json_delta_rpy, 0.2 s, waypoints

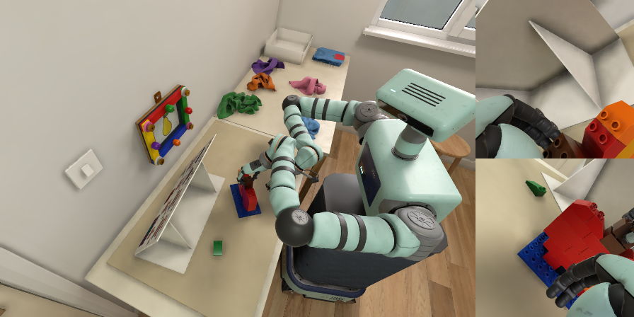R 399 -17 70, 0 1 -100, 92 39 0, 42, tips 13 12 104, 18 66 105, 3 66 105. L 525 14 148, 1 2 -100, -93 -37 -2, 26, tips 13 -21 104, 17 -59 105, 3 -59 105. Base. Camera 539 528 868, 4 -65 -76, -99 -14 6

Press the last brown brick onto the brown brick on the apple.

{"right": {"position": {"x": 0.5, "y": -0.2, "z": 0.0}, "rotation": {"roll": -0.1, "pitch": 0.0, "yaw": 0.0}, "thumb": {"thumb_x": 0.2, "thumb_y": 0.1, "thumb_z": 0.0}, "index": {"index_x": -0.1, "index_y": 0.4, "index_z": -0.1}, "middle": {"middle_x": 0.0, "middle_y": 0.1, "middle_z": 0.0}}, "left": {"position": {"x": -0.6, "y": -0.1, "z": -11.2}, "rotation": {"roll": 0.0, "pitch": 0.3, "yaw": 0.0}, "grip": 0.13, "thumb": {"thumb_x": 1.0, "thumb_y": -28.0, "thumb_z": -10.0}, "index": {"index_x": 0.0, "index_y": 18.5, "index_z": -5.5}, "middle": {"middle_x": 1.0, "middle_y": 10.0, "middle_z": -3.0}}}
